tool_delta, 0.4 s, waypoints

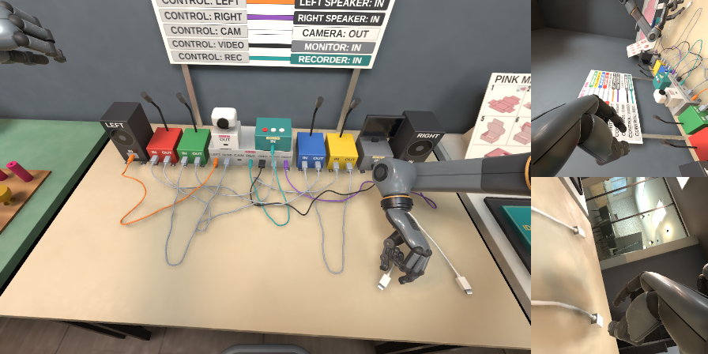R 287 548 183, -39 74 -55, 47 -35 -81, 13, tips 17 26 123, 25 67 125, 6 44 75, -13 40 67. L -396 194 449, 4 66 75, -94 27 -19, 5, tips 17 -31 123, 25 -62 125, 6 -44 75, -13 -40 67. Base. Head 0 50. Camera 600, 0 77 64, 100 0 0

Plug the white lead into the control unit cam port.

R519486528502487492501t500500500i500500500m500500500r500500500 L500500500500500500499t500500500i500500500r500500501 B500500500
